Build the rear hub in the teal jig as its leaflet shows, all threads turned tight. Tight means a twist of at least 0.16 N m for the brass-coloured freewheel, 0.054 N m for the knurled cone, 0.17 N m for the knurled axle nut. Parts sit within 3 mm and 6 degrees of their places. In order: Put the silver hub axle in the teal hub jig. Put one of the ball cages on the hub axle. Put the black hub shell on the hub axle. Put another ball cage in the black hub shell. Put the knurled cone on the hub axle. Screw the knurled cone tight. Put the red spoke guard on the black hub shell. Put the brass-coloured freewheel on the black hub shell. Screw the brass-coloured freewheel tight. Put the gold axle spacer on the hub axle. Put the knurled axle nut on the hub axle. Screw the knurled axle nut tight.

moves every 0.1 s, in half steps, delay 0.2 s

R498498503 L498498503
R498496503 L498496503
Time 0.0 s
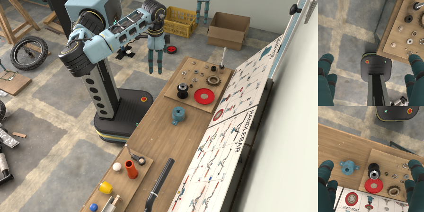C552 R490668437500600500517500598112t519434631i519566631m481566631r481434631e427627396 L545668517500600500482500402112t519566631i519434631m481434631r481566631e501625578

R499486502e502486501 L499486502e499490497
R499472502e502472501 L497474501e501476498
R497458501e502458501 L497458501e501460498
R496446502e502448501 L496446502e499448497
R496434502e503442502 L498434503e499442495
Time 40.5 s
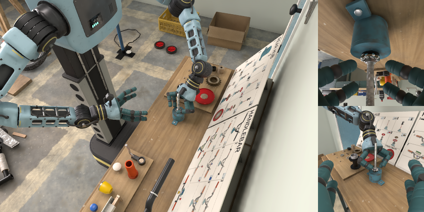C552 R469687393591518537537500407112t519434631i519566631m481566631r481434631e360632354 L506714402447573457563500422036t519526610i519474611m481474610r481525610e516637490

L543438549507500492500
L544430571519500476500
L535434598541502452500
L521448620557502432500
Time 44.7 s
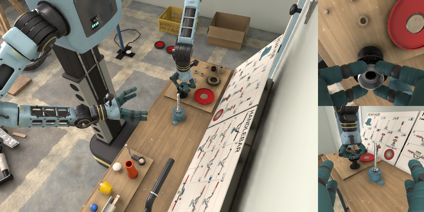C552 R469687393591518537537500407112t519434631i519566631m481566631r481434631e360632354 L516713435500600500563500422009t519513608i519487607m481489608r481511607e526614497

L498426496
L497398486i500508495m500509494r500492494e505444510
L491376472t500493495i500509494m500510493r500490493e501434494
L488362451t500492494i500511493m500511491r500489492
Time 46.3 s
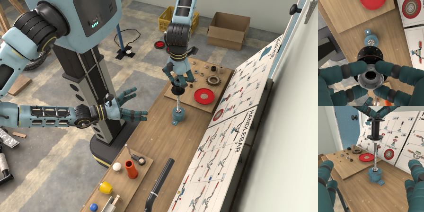C552 R469687393591518537537500407112t519434631i519566631m481566631r481434631e360632354 L510671405500600500563500422009t519512608i519487607m481489608r481511607e521596479

hold
L500504504499500497500
L500510504
L501518503499500497500
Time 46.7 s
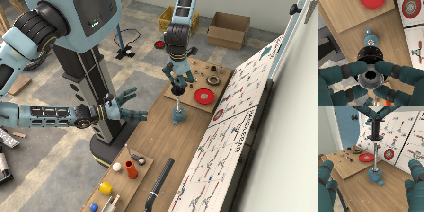C552 R469687393591517537537500407112t519434631i519566631m481566631r481434631e360632354 L510671405500600500563500422009t519512608i519487607m481489608r481511607e521596479

L501522503
L499524502
L499526502498500499500
L498536503
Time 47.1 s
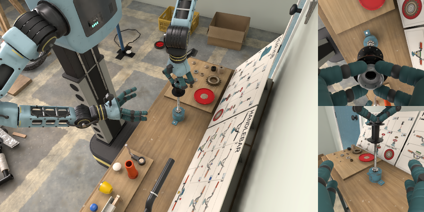C552 R469687393591518537537500407112t519434631i519566631m481566631r481434631e360632354 L510674405501600500563499422009t519512608i519487607m481489608r481511607e521597478

L498546503
L498558503
L501566503
L500570504
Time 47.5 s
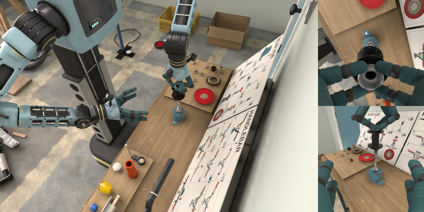C552 R469687393591518537537500407112t519434631i519566631m481566631r481434631e360632354 L510680405501600500563499422009t519512608i519487607m481489608r481511607e521600477

L500572504
L498570503
L498568503
L499548502
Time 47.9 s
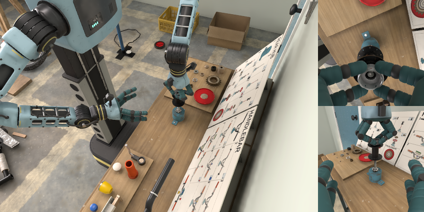C552 R469687393591518537537500407112t519434631i519566631m481566631r481434631e360632354 L510692405501600500563499422009t519512608i519487607m481489608r481511607e520606475

hold
hold
hold
hold
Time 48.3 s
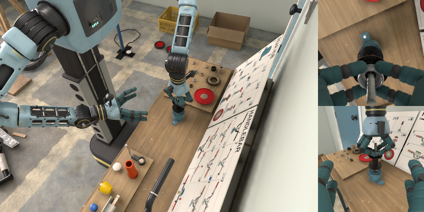C552 R469687393591518537537500407112t519434631i519566631m481566631r481434631e360632354 L510701405501600500563499422009t519512608i519487607m481489608r481511607e519611474

L498498503
L498502503
L498506503
L501508503
L501510503
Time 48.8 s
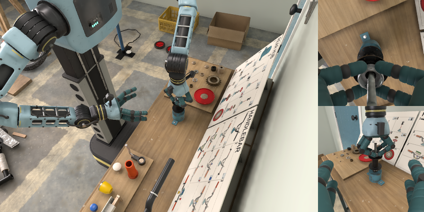C552 R469687393591517537537500407112t519434631i519566631m481566631r481434631e360632354 L510701405501600499563499422009t519512608i519487607m481489608r481511607e519612474

L499510502
L498510503
L499510502
L501510503
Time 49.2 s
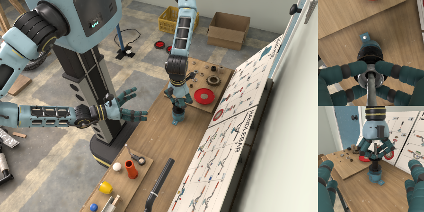C552 R469687393591518537537500407112t519434631i519566631m481566631r481434631e360632354 L510703405501600499563499422009t519512608i519487607m481489608r481511607e519613473

L498498503
hold
L501498503
hold
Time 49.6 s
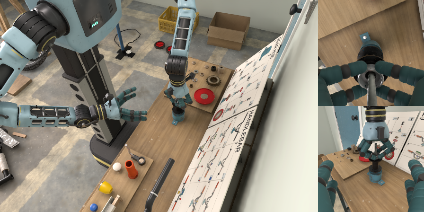C552 R469687394591517537537500407112t519434631i519566631m481566631r481434631e360632354 L510704405502600499563498422009t519512608i519487607m481488608r481511607e518613473

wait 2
Lt500494495i500508495m500509493r500492494
Lt500498499i500502499m500503499r500498499
Lt500501500i500499500m500499500r500501500
Lt500504500i500496500m500496500r500504500
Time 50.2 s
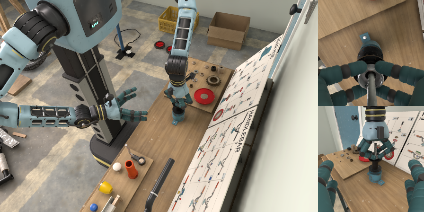C552 R469687393591517537537500407112t519434631i519566631m481566631r481434631e360632354 L510704405501600499563499422009t519512608i519487607m481488608r481511607e519613473

Lt500506500i500495500m500494500r500506500
Lt500513501i500487502m500486501r500514501
Lt500513502i500486503m500485502r500515502
Lt500507502i500492502m500491502r500509502
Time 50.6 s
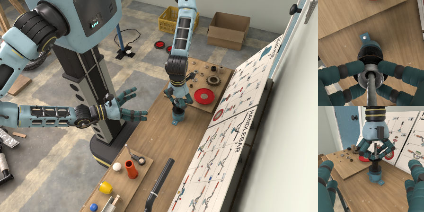C552 R469687393591517537537500407112t519434631i519566631m481566631r481434631e360632354 L510704405501600499563499422019t519518608i519483608m481484608r481516608e519613473

Lt500501501i500498501m500498501r500503501
hold
L499494502
L499476502502500501500
L499454502
L498428503
